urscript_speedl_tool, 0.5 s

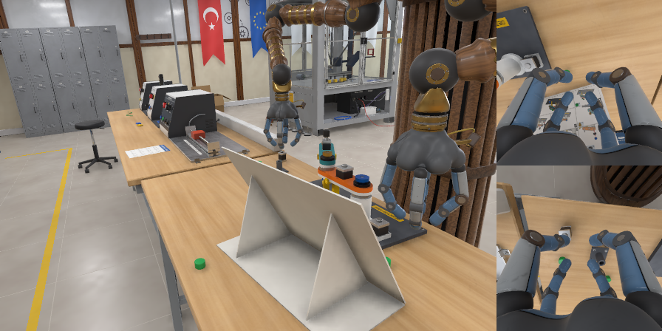R 128 392 1400, 0 100 0, -27 0 -96, 58, tips 0 -38 179, 39 1 179, 0 39 179, -38 0 179. L 329 343 623, 0 100 0, 86 0 -51, 43, tips 0 31 179, 32 0 179, 0 -31 179, -31 0 179. Base. Camera 491, -2 33 94, 100 6 0

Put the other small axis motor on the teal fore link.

speedl(in_tool([-0.021, -0.065, 0.034, 0.00, 0.01, -0.13]), a=5) # right
rq_move(179) # right
set_thumb([0.000, 0.000, 0.000]) # right
set_index([0.000, 0.000, 0.000]) # right
set_middle([0.000, 0.000, 0.000]) # right
set_ring([0.000, 0.000, 0.000]) # right
speedl(in_tool([0.000, 0.000, 0.000, 0.00, 0.00, 0.00]), a=5) # left
rq_move(198) # left
set_thumb([0.000, 0.000, 0.000]) # left
set_index([0.000, 0.000, 0.000]) # left
set_middle([0.000, 0.000, 0.000]) # left
set_ring([0.000, 0.000, 0.000]) # left
set_base([0.000, 0.000, 0.000])
